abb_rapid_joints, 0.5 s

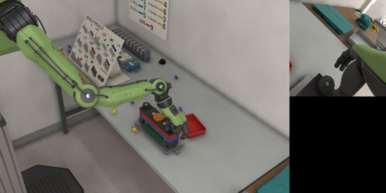R joints 22 36 65 -75 65, 509 -555 121, -1 0 -100, 24 -97 -1, 59, tips 12 6 124, 24 80 126, 6 80 125, -10 40 66. Torso joints 835. Base. Camera -231 -1293 1085, 49 63 -60, 80 -60 2
MoveAbsJ [22.2,36.2,64.7,-74.9,65.4], vmax, fine, tool0;
g_MoveTo 59.3;
Set_thumb [12.3,5.6,124.1];
Set_index [24.1,79.7,125.6];
Set_middle [6.1,80.0,125.2];
Set_ring [-9.9,40.3,65.7];
Set_torso [835.1];
Set_base [0.0,0.0,0.0];

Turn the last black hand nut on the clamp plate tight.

MoveAbsJ [24.2,34.7,62.9,-71.5,60.0], vmax, fine, tool0;
g_MoveTo 44.6;
Set_thumb [18.9,13.1,124.9];
Set_index [24.1,79.2,125.6];
Set_middle [6.1,80.1,125.1];
Set_ring [-9.9,40.4,65.4];
